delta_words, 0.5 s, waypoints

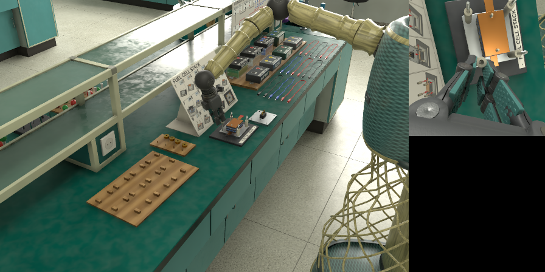R 62 1006 1744, 28 94 19, 55 0 -84, 13. Base. Camera 1934, 0 53 85, 100 0 0

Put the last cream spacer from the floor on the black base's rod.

R down 44 tipaway 0 open 11 B500500500
